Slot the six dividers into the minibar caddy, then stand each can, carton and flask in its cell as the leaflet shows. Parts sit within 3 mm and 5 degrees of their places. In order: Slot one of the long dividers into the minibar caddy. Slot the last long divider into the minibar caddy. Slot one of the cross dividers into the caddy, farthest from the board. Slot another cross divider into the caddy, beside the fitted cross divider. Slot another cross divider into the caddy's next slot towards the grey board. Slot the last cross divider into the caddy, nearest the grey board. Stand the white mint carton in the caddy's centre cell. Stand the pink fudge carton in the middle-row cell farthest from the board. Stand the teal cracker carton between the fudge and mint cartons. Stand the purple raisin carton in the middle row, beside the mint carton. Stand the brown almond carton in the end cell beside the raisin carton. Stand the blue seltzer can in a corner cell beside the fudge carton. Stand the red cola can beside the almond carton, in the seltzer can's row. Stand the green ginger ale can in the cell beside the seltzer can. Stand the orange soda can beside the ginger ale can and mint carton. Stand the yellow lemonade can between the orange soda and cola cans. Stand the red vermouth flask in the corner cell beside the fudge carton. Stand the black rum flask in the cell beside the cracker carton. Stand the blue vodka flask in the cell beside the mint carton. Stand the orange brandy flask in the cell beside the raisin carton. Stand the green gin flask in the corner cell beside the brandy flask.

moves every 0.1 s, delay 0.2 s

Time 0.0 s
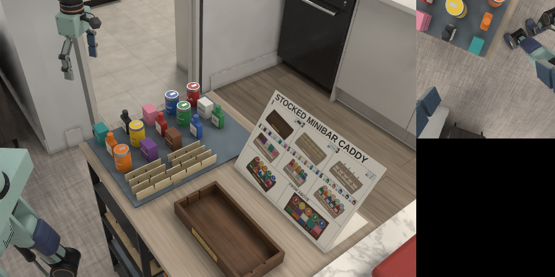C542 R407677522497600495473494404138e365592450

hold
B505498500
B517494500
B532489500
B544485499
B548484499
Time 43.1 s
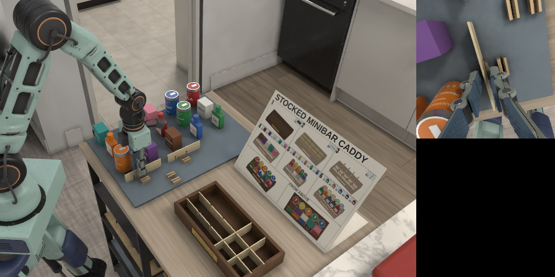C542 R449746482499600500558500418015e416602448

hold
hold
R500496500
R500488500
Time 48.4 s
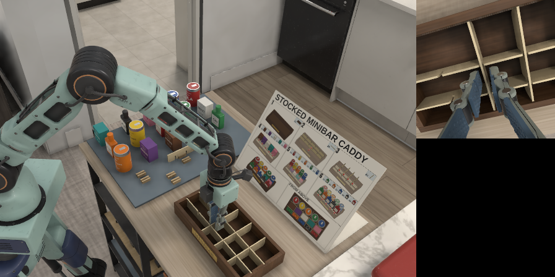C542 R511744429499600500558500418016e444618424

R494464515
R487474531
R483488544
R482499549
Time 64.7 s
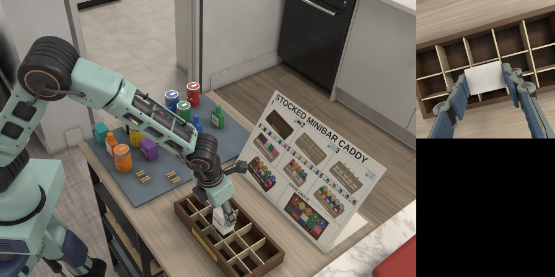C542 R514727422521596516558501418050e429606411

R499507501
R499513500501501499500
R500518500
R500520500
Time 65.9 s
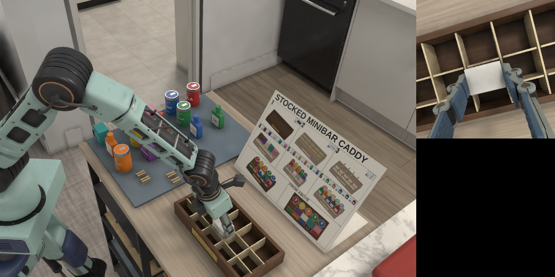C542 R514739422523596516556500417050e435610409

hold
hold
hold
hold
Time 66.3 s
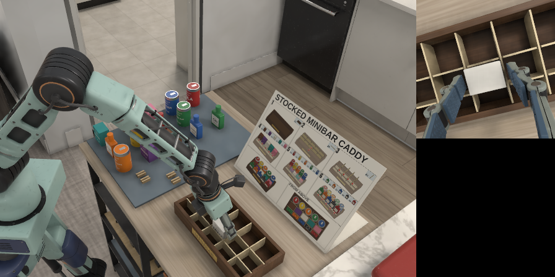C542 R514739422523596516556500417069e435610409

R500496500
R500488500
R500476501e488489508
R499463502
R495458511500502501500
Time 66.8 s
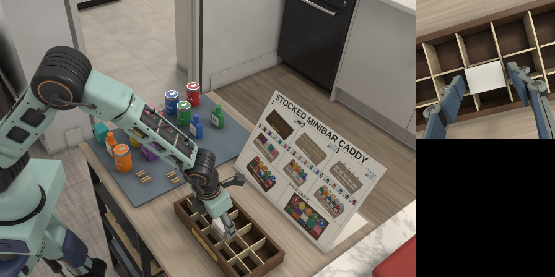C542 R514737422523596516556500417069e434609409

R489460522500506501500
R483470535500509502500
R479481543500511503500
R478493546501513503500
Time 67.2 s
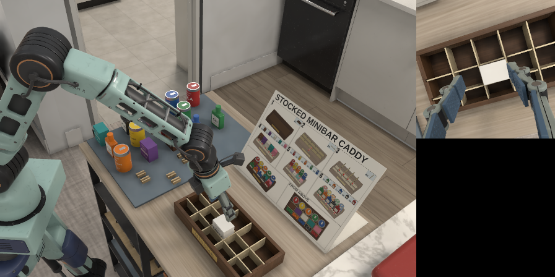C542 R512721427523596515553501415069e424602415

R477500548501515503500
R477503548501516504500
R477505549501517504500
R477506547501518504500
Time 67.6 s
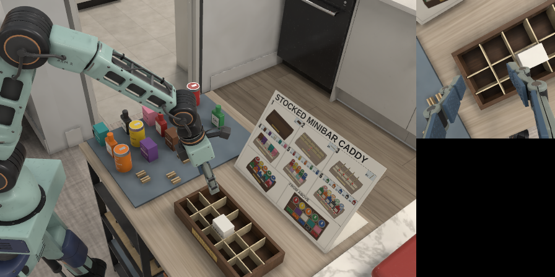C542 R503716446522597511536503407069e416597425

R477505547501518504500
R477505546501518504500
R478505546501518504500
R479505544501519504500
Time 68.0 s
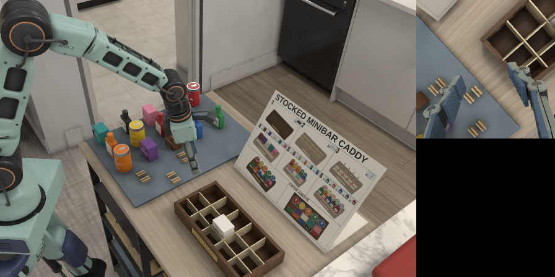C542 R493718467519598507510505401069e413597435

R480504544501518504500
R479505543501518504500
R478505545501518504500
R478505545501519504500
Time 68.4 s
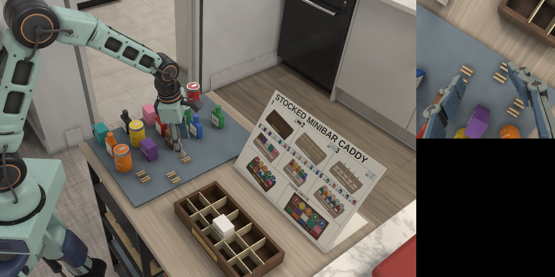C542 R483720486515599503482505402069e412599446

R478505545501519503500
R478505545501518503500
R477505547501518504500
R477505547502517504500
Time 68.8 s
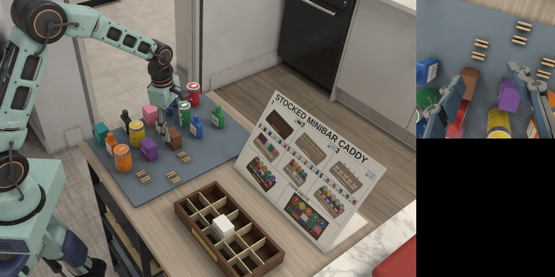C542 R474722505510599500455504411069e411603457

R477506548502517504500
R476506549501516503500
R477507548501515503500
R478507546501513503500
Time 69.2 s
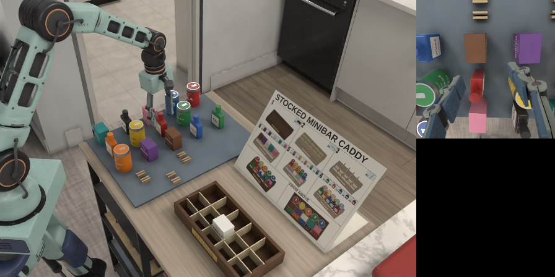C542 R464724526504600499433502426069e411610469

R479509543501512502500
R483511535501509501500
R489511523501505501500
R495508512501502501500
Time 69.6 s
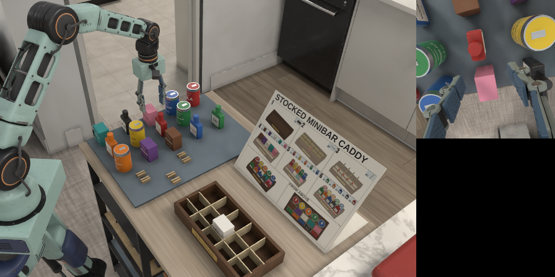C542 R454727546500600498419499441069e409619481

hold
R499501501501500500500
hold
hold
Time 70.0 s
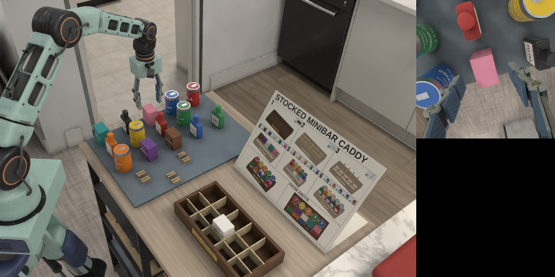C542 R451731552499600499416499445069e409624486

R501504500501500500485
R501509500501499499500
R500516500
R500520501
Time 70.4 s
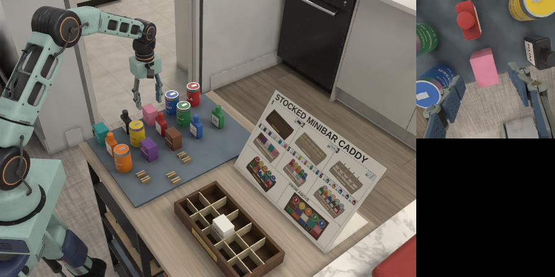C542 R451731553499600500416499445068e409624485

R500518500
R500512500
hold
R500501500
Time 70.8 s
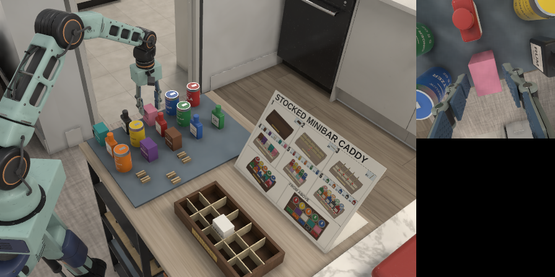C542 R451739553500600500417500444054e409626487

R500500500
hold
R500500500500500500473
hold
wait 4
